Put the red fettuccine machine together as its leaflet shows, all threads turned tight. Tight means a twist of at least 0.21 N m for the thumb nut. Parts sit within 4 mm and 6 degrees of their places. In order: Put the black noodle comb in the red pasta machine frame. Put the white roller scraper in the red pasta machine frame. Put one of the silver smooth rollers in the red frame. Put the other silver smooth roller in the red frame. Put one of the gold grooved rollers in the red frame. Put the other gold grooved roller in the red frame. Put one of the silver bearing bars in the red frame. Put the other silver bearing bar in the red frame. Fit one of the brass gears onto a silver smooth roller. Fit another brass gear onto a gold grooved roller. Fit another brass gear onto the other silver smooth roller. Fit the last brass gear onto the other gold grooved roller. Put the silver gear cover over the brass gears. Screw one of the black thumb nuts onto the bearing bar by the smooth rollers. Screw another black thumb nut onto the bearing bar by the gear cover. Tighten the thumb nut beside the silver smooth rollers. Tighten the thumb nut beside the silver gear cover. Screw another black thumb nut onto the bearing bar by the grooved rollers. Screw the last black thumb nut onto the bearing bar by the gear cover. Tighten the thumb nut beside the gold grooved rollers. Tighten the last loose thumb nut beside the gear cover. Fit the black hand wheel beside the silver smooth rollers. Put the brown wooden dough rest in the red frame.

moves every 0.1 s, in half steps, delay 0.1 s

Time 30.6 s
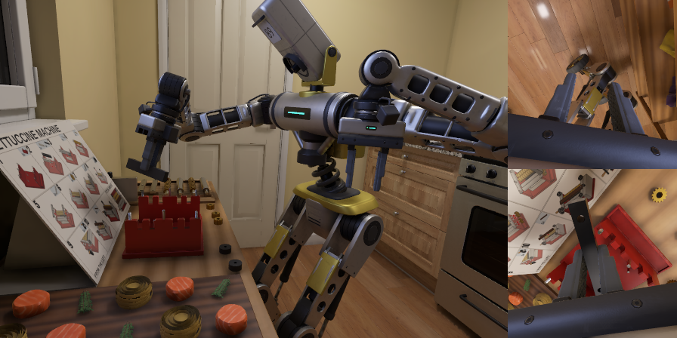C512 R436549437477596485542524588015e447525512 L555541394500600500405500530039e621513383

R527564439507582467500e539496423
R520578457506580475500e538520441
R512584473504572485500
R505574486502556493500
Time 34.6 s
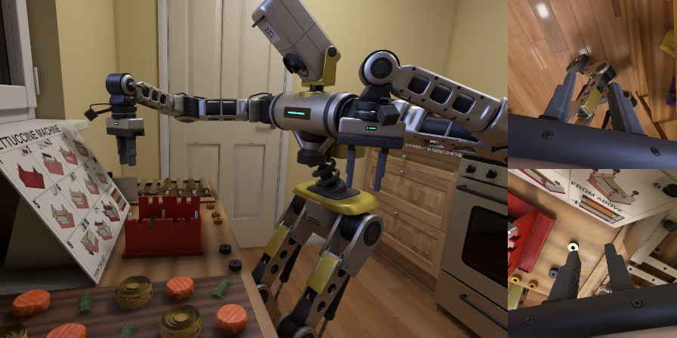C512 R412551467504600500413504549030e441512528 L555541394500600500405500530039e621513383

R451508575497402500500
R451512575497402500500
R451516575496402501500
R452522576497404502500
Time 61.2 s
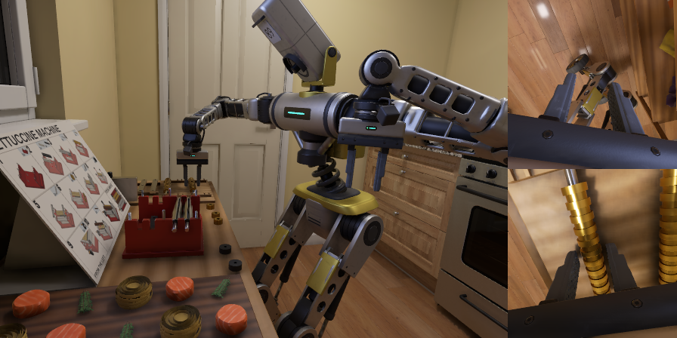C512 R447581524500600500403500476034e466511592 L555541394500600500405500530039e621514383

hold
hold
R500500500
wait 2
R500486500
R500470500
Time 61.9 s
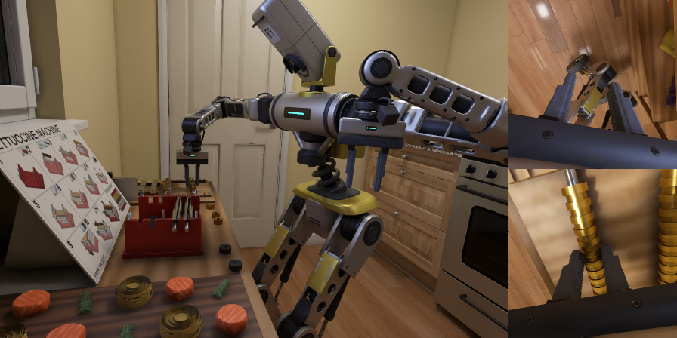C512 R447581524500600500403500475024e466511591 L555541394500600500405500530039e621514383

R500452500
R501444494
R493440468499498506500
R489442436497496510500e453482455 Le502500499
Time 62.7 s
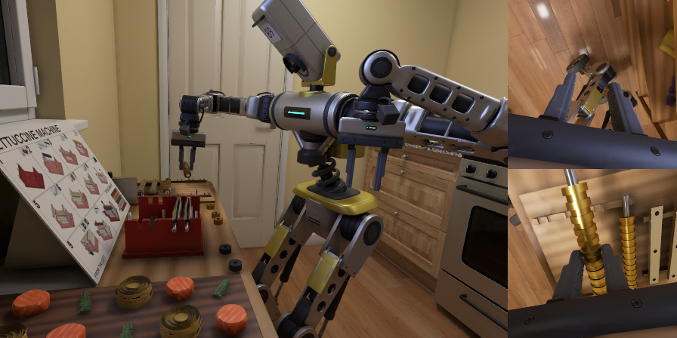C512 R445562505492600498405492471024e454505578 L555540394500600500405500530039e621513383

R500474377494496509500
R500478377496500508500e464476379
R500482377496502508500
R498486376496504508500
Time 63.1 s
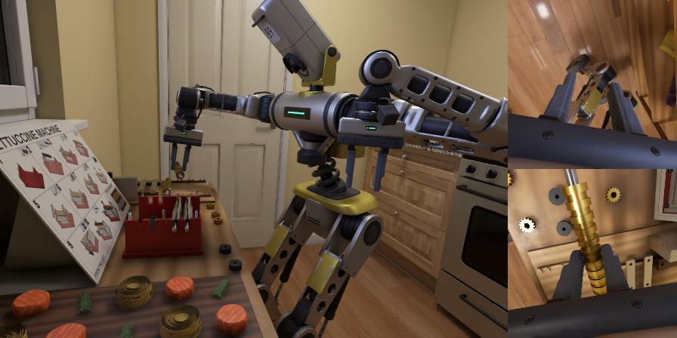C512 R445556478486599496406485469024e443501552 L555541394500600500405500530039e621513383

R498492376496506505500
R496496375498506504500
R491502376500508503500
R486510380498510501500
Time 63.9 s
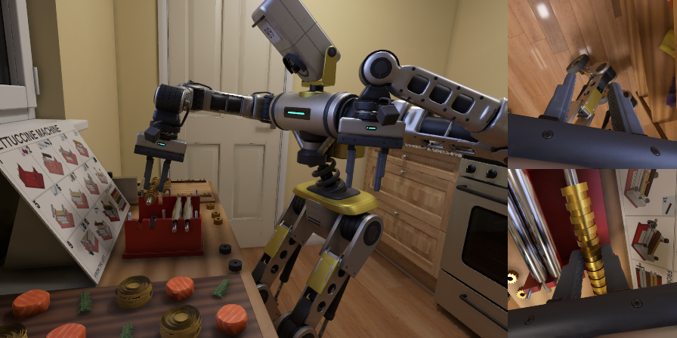C512 R442558427481598497404481480024e450502501 L555541394500600500405500530039e621513383

R489520483498502501500
hold
hold
R498498501
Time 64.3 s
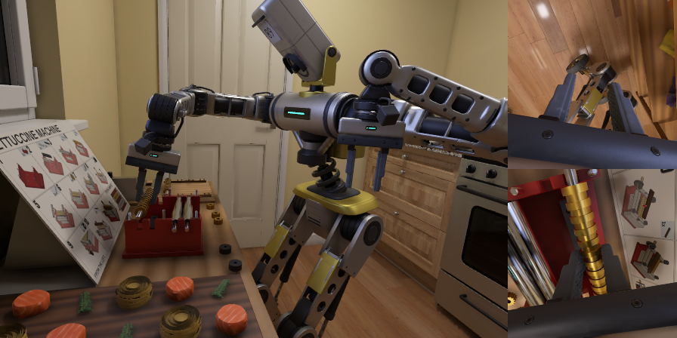C512 R440563422480598496404479482024e452505496 L555541394500600500405500530039e621513383

R498500501
R498508501
R498516501
R498522501
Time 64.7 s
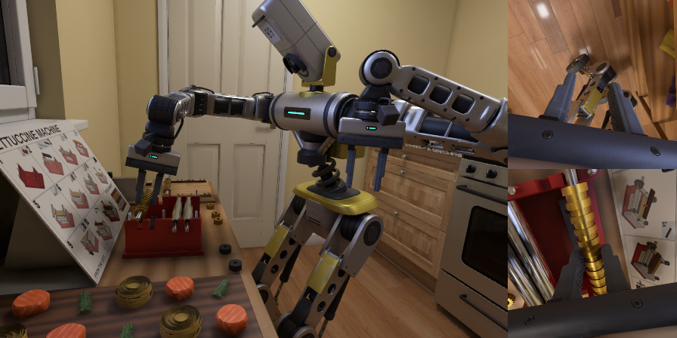C512 R440564422480598496404479482024e452505496 L555541394500600500405500530039e621513383

R500524500
R500526500
R499524498
R498512501
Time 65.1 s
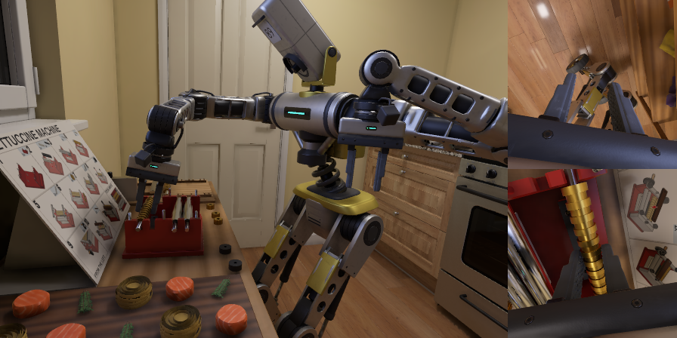C512 R440570422480598496404480482024e452508496 L555541394500600500405500530039e621513383

R498504501
hold
hold
R498506501500500500510
R498506501500500500509
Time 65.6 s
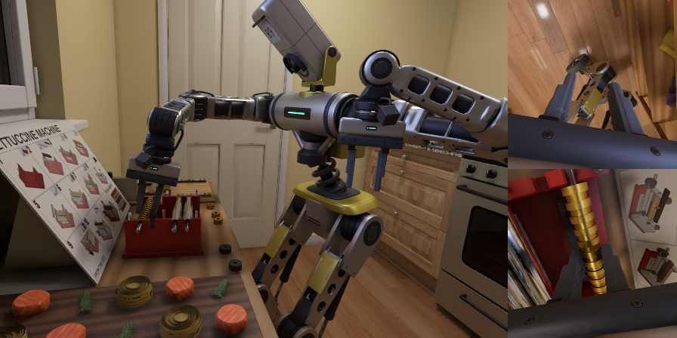C512 R440570422480598496404479482026e452509496 L555541394500600500405500530039e621513383

hold
hold
R503488500
R507468500
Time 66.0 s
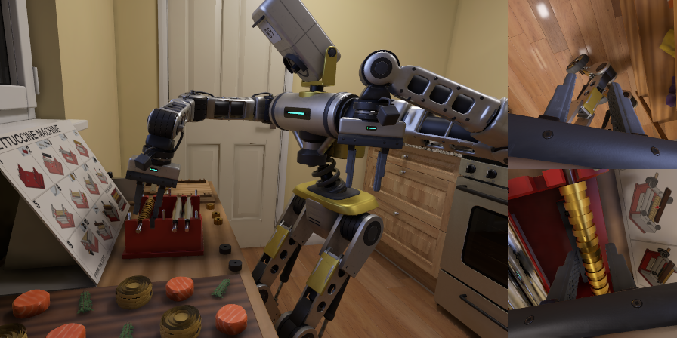C512 R440571422480598496404479482033e452509496 L555541394500600500405500530039e621513383

R503452518
R492444552500498497500
R481452587501498494500
R472468612501496494500
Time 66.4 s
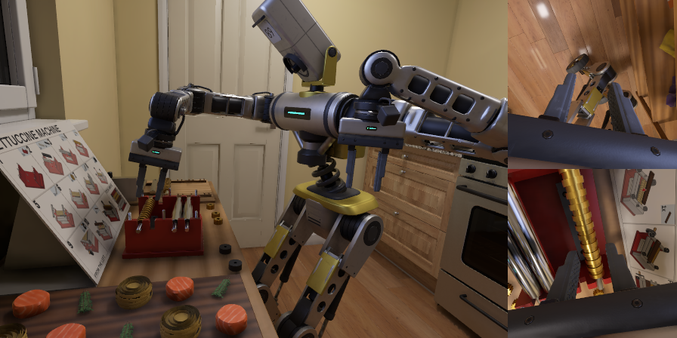C512 R439560429481598496404480481033e449504501 L555541394500600500405500530039e621513383

R470484626501496494500
R470494633502496493500e475494629
R473500633502498493500e488498630
R476506634501498492500e500502633
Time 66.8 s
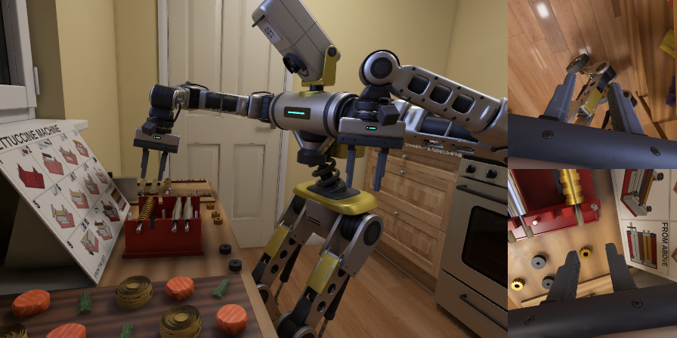C512 R433557456485599496404484478033e442501527 L555540394500600500405500530039e621513383

R479512634503498490500
R480514636504498492500
R483518636506498491500
R487520635504498489500
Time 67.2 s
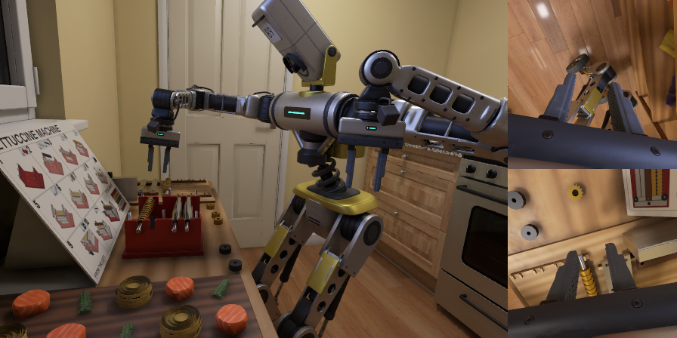C512 R428559485490599497403490477033e444503555 L555541394500600500405500530039e621513383

R490524628504498489500
R493526616504498492500
R496530594504500492500
R498534564502500493500
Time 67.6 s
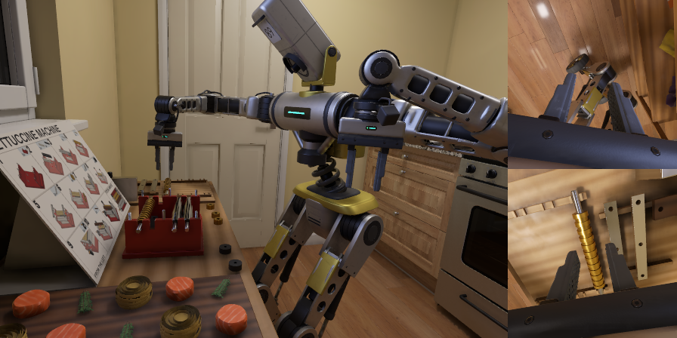C512 R426564512497600499403497475033e454507577 L555541394500600500405500530039e621513383

R498528534502500496500
R500514513
hold
hold
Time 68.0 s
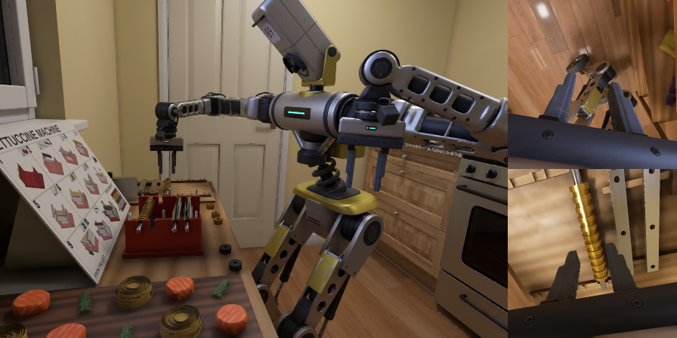C512 R426569518500600500403500475033e458508583 L555541394500600500405500530039e621513383

hold
hold
hold
R499498498
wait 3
R500524500
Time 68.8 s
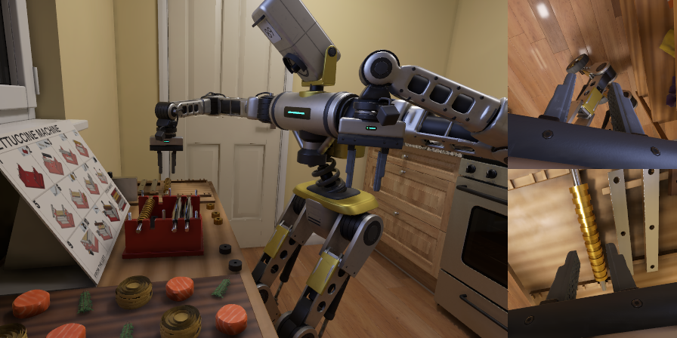C512 R426569518500600500403500475033e458508583 L555541394500600500405500530039e621513383

R500546500499500498500
R500554500
R500548500
R500532500
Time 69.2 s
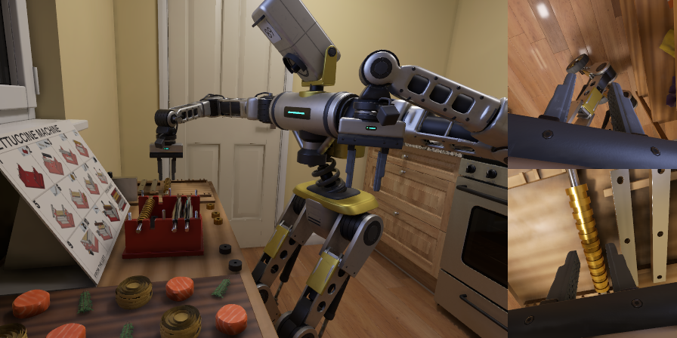C512 R426577518500600500403500475033e457510582 L555541394500600500405500530039e621513383

R500516500
hold
R500502500
R500500500500500500468
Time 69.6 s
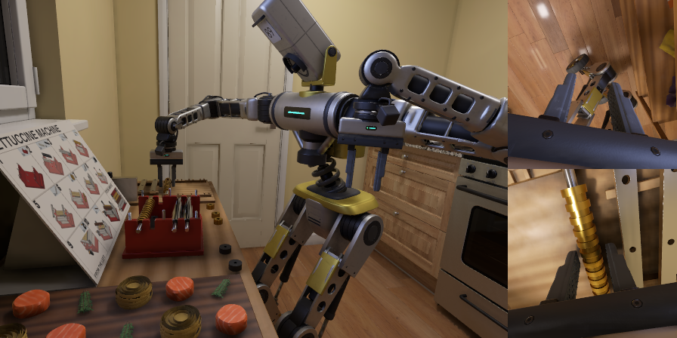C512 R426581518500600500403500475033e457511581 L555541394500600500405500530039e621513383

hold
hold
hold
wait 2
R500484500
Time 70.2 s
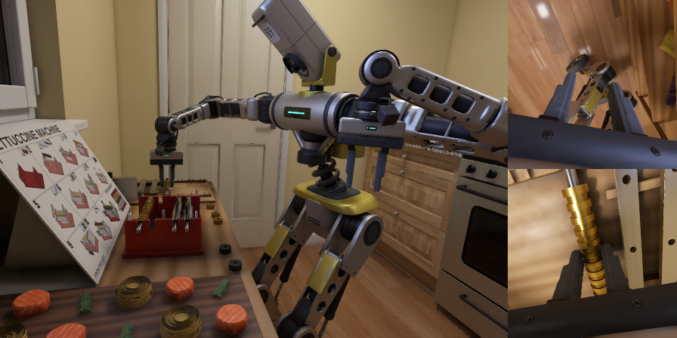C512 R426581518500600500403500475024e457511581 L555541394500600500405500530039e621513383

R500468500
R500454500
R501444494501500502500e500482500 Le500498500
R502442463500500507500e485482481
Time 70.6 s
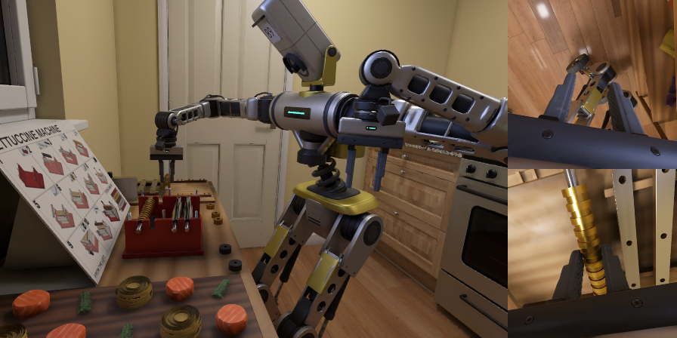C512 R426576518500600500403500475024e457510582 L555541394500600500405500530039e621513383

R506448425499500516500e469482456
R510458394500500520500
R514466376501500522500
R517472367499500521500
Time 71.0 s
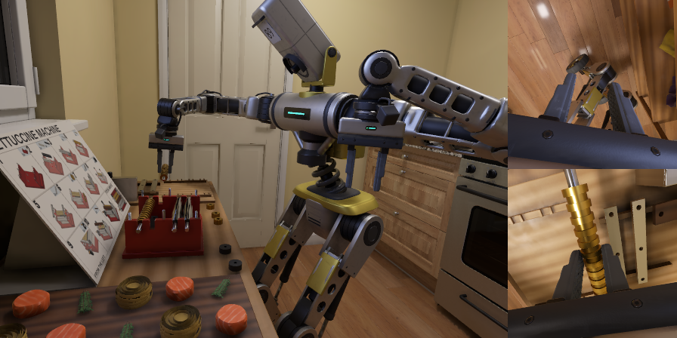C512 R427565504490600500403491476024e451506573 L555541394500600500405500530039e621513383

R518476365497500520500
R520476367496500521500
R522476367496500521500e482478373
R525480368493502520500e495476371
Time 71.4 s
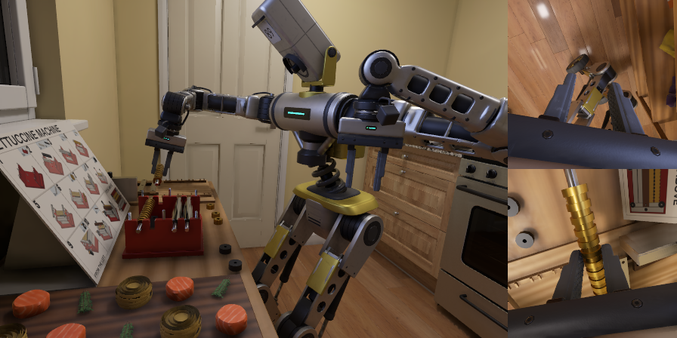C512 R431560475475597499406476476024e442503548 L555541394500600500405500530039e621513383

R528484368493502520500e506486370
R534488369493502520500e518496371
R538492371492502519500e528498378
R538504381491502517500e537504387
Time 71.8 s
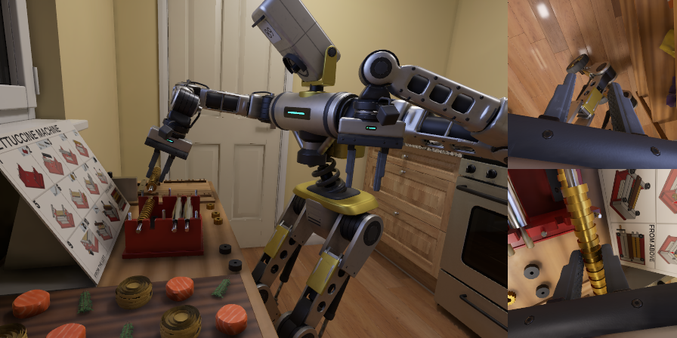C512 R437556447461592496410461479024e443500519 L555540394500600500405500530039e621513383

R535518398492502516500
R527528429492502513500
R517530459493500510500
R505522484
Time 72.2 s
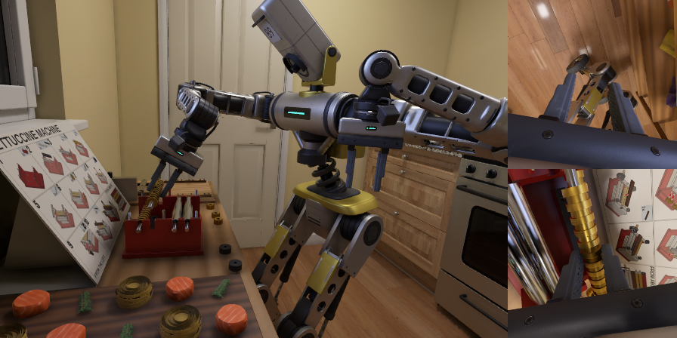C512 R445559425451587492415450483024e451502498 L555541394500600500405500530039e621513383

R500508497500500503500
hold
hold
hold
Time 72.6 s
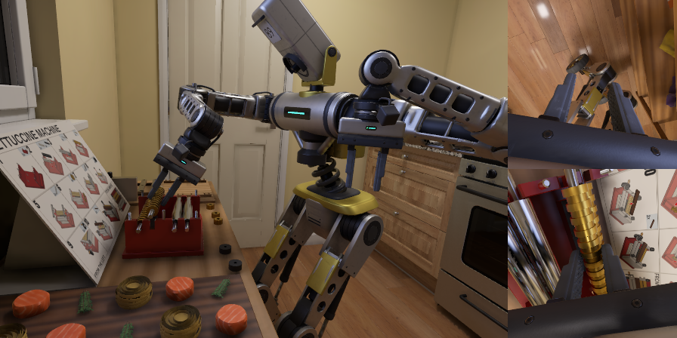C512 R446562423448585490417447484024e453504496 L555541394500600500405500530039e621513383

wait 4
R500508500
R500516500
R500524500
R500526500
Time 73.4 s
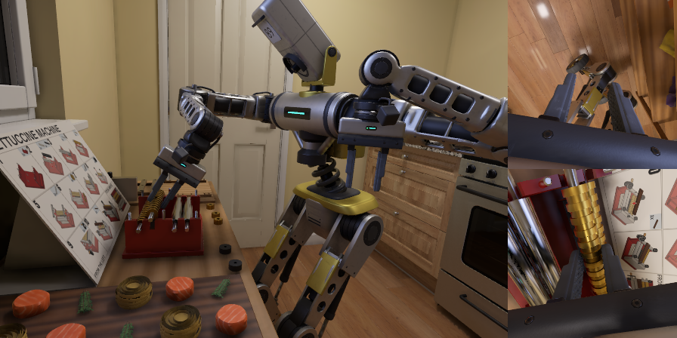C512 R446564423448585490417447484024e453504496 L555541394500600500405500530039e621513383

R501524502
R500520500
R500510500
hold
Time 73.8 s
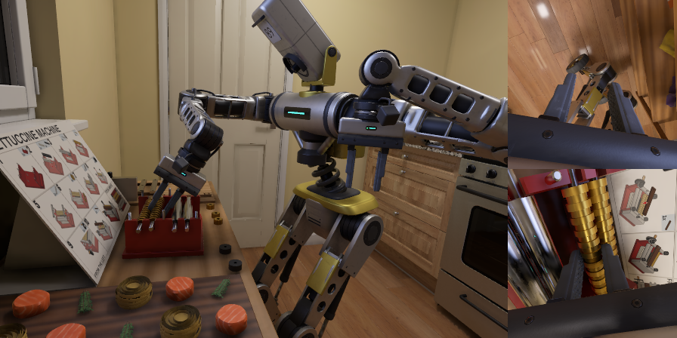C512 R446569423448585490417447484024e453507495 L555541394500600500405500530039e621513383

R500500500
hold
R500500500500500500510
R500500500500500500505
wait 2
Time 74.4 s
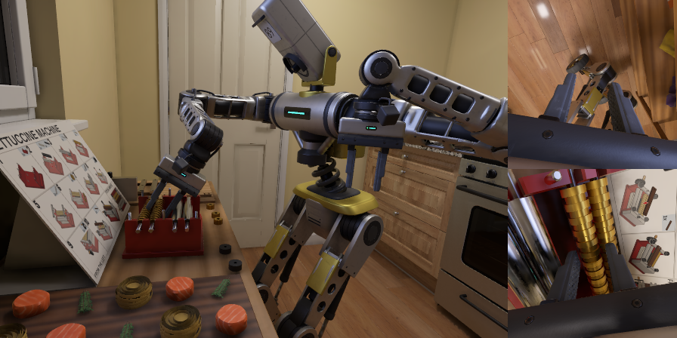C512 R446569423448585490417447484028e453507495 L555541394500600500405500530039e621513383

R503498500
R511482502
R516464508
R501448534501500494500
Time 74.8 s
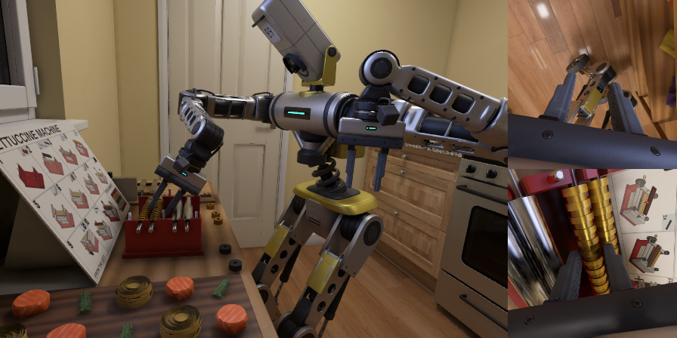C512 R447568423448585490417447484029e453507495 L555541394500600500405500530039e621513383

R478440564503498490500
R457450595503498488500
R446468614502498486500
R442484625504498485500
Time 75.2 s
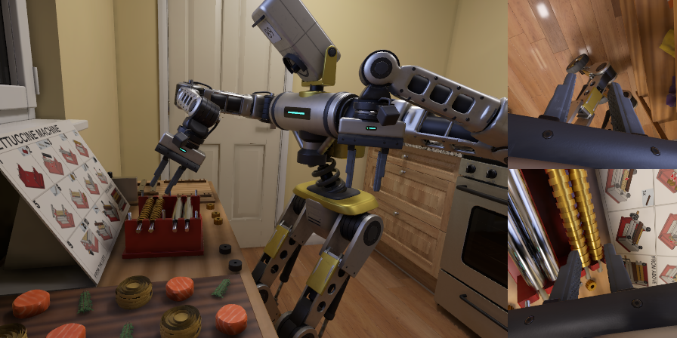C512 R442556439454588491413453482029e444500516 L555541394500600500405500530039e621513383

R445498630505498484500
R449508632505498481500
R452516635505498481500
R455524632506498478500
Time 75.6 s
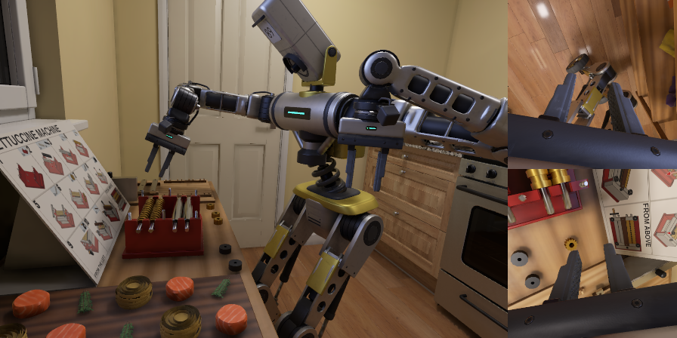C512 R432555463464593492409463480029e441501539 L555541394500600500405500530039e621513383

R458530633507498477500e528514617
R461534630507498477500e535512606
R461538627505500476500
R466544617505500476500
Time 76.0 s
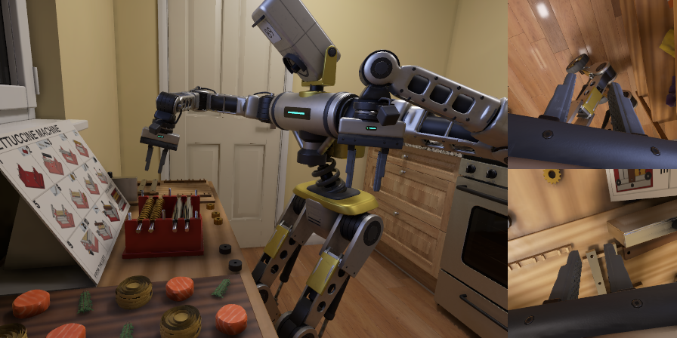C512 R422561491480598496405480477029e447504565 L555541394500600500405500530039e621513383

R469546601506498478500
R477544573505498481500
R487538545505498486500
R493522520502500493500
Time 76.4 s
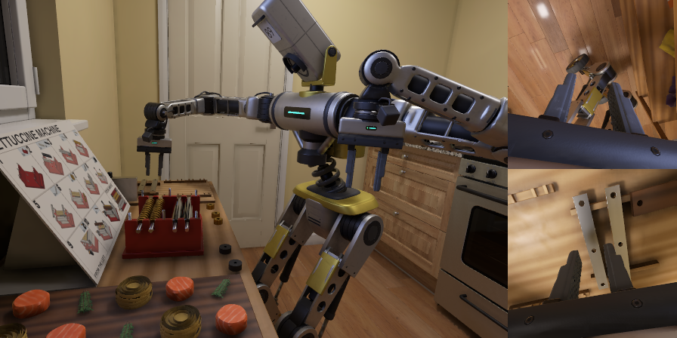C512 R416571513497600499403496476029e453508576 L555541394500600500405500530039e621513383

hold
R500500500
hold
hold
hold
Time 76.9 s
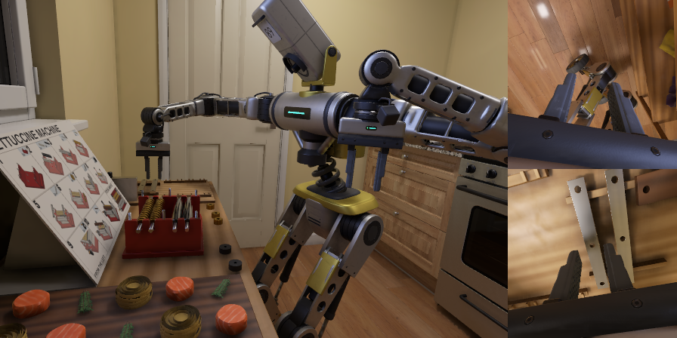C512 R415574516500600500403500476029e453509576 L555541394500600500405500530039e621513383

R499500498
R500500497
hold
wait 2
R500514500502500499500
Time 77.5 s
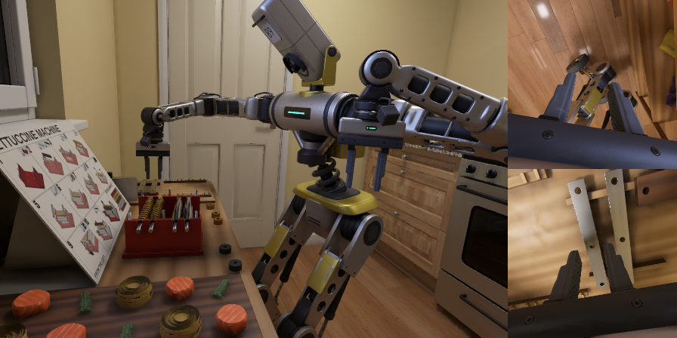C512 R415574515500600500403500476029e453509576 L555541394500600500405500530039e621513383

R500528500
R500534500
R500530500
R500520500
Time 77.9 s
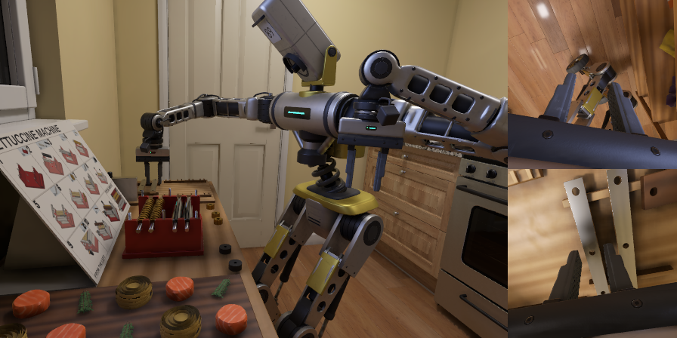C512 R415579515500600500403500476029e452510575 L555541394500600500405500530039e621513383

R500512500
R500506500
hold
hold
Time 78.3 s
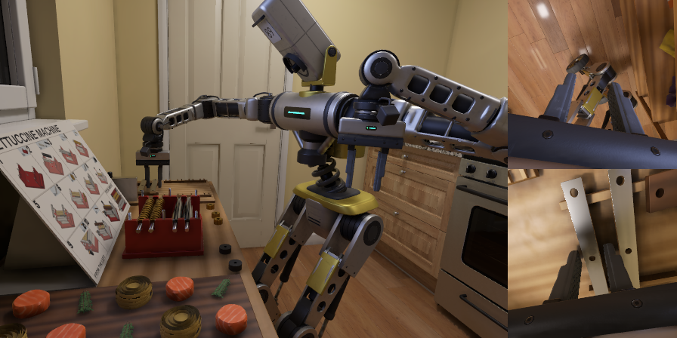C512 R415582515500600500403500476029e452511575 L555541394500600500405500530039e621513383

R500498500500498500472
hold
R500500500500500500500
hold
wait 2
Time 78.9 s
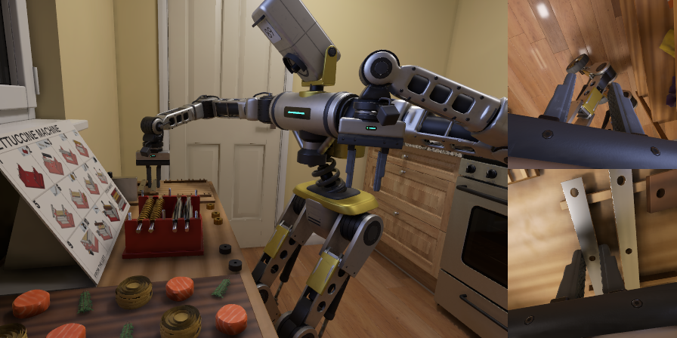C512 R415582515500600500403500475018e452511575 L555541394500600500405500530039e621513383

R500484500
R500468500
R499452498
R504446495500496500500
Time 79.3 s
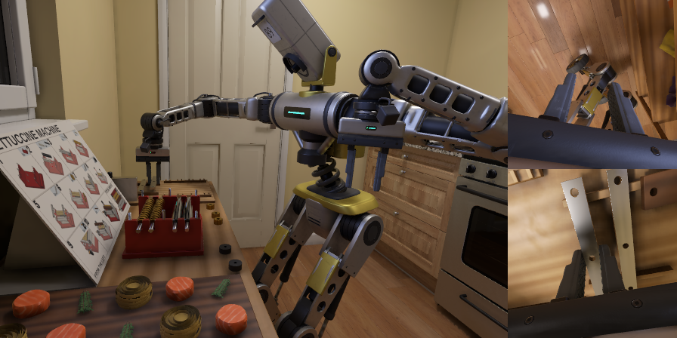C512 R415577515500600500403500475018e452510575 L555541394500600500405500530039e621513383

R511444469500476500500e492478486 Le500498500
R524448439501456502500
R538456408504444502500
R548468391504440502500
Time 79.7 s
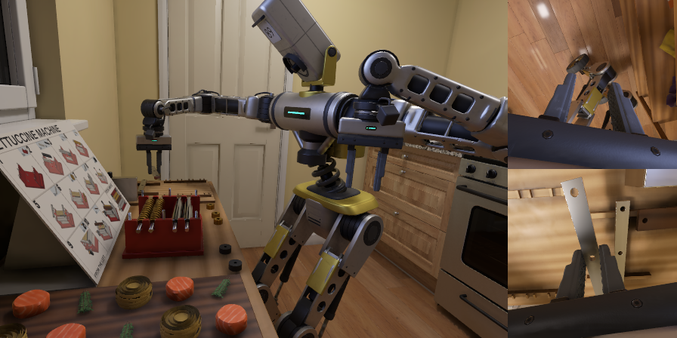C512 R418566506499600501411500454018e451506572 L555541394500600500405500530039e621513383

R552476383504438502500
R554478383503438500500
R556478385502436499500e477482404
R557480386502436499500e485482401
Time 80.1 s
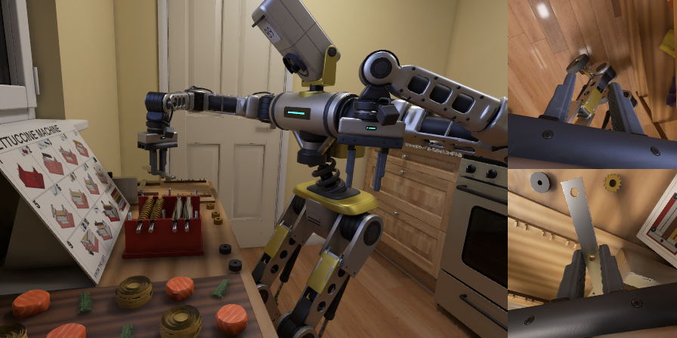C512 R430561481497600503441501419018e443504554 L555541394500600500405500530039e621513383

R557480386499436498500e493486398
R557480386498436497500
R552484393499438496500
R546490405498444494500
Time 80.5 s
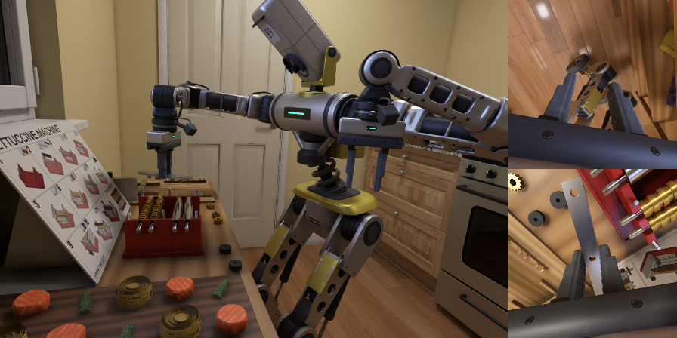C512 R442557457498600502486502401018e442501531 L555541394500600500405500530039e621513383

R532504433496454495500
R517514459496466498500
R507512482497480500500
R502504493
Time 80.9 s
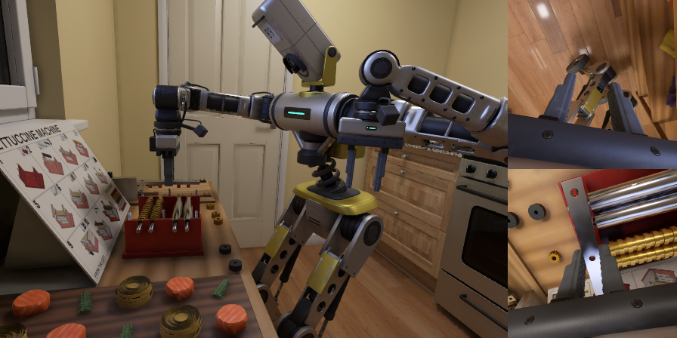C512 R448558444501600500518500402018e444502516 L555541394500600500405500530039e621513383

hold
hold
R500506500
R500514500
R500522500
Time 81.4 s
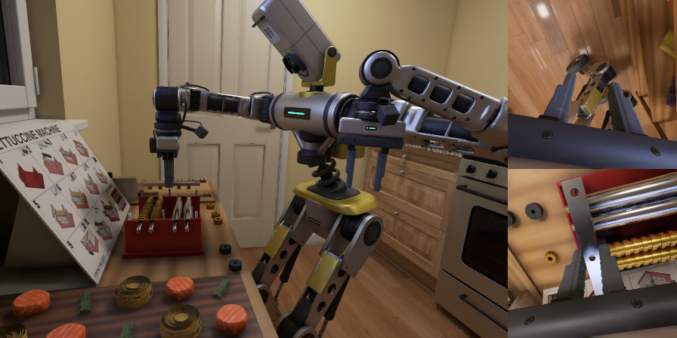C512 R448559443501600500519500402018e444503516 L555541394500600500405500530039e621513383

R500524500
R500526500
R500524500
R500514500
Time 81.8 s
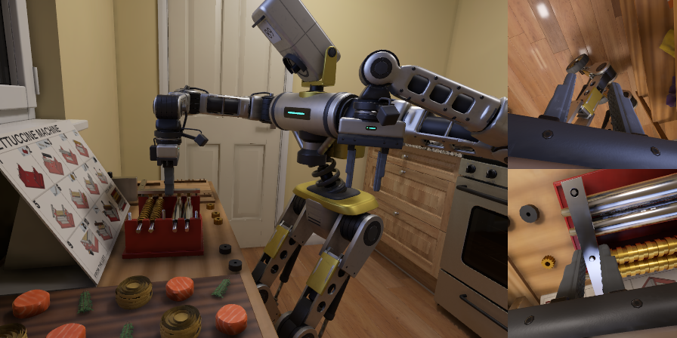C512 R448564443501600500519500402018e444506515 L555541394500600500405500530039e621513383

hold
hold
R500502500501500502510
R500502500500500500509
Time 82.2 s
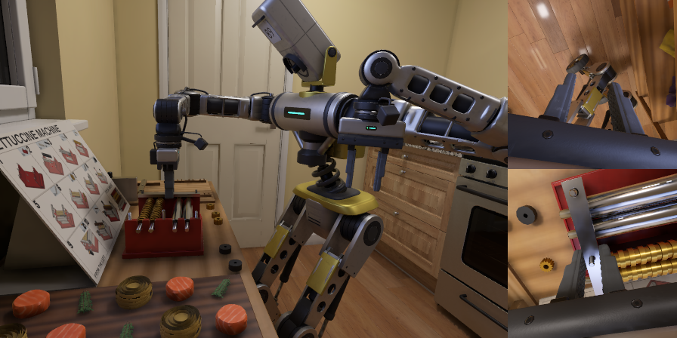C512 R448566443500600500519500402018e444506515 L555541394500600500405500530039e621513383

hold
hold
R500488500
R500468500
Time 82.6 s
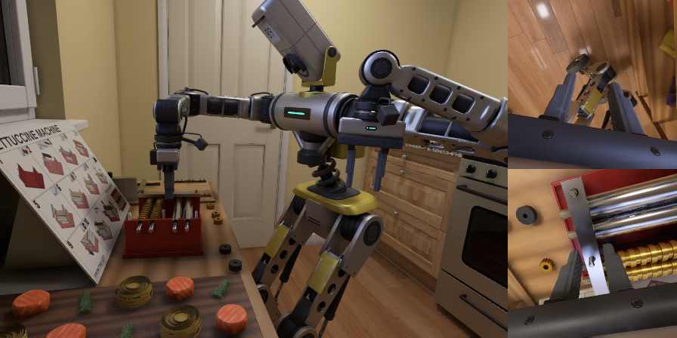C512 R448566443501600500519500402027e444507515 L555541394500600500405500530039e621513383

R491454517501514502500
R472454546501538502500
R452468576500556500500
R438488600499564498500e488490597
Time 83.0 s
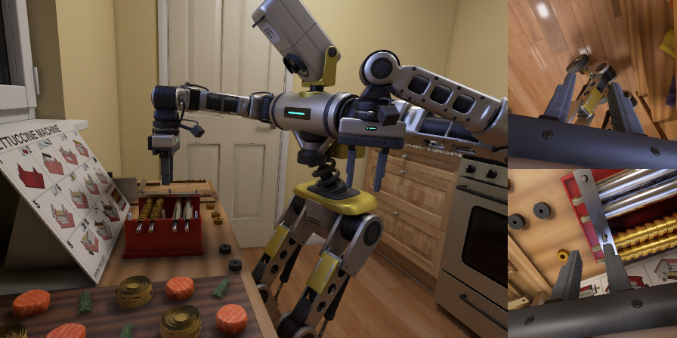C512 R443556452500600500494500400027e442502525 L555541394500600500405500530039e621513383

R430506613500564500503e494498605
R429514614500564500500e503504606
R429518614502564499500
R430520613502566499500
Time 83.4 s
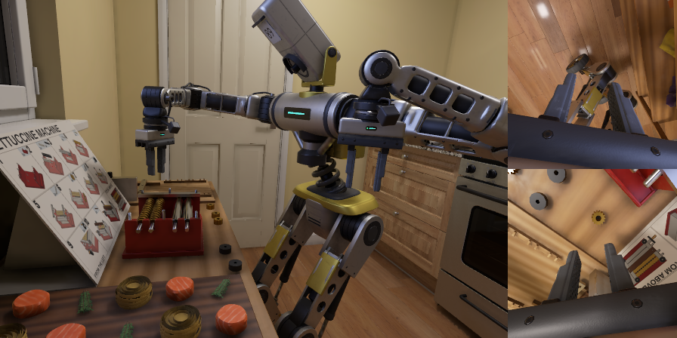C512 R429558474500600500453500411030e442502542 L555541394500600500405500530039e621513383

R432526615500564500500
R430530613501562502500
R434532608501560502500
R440538596500556500500
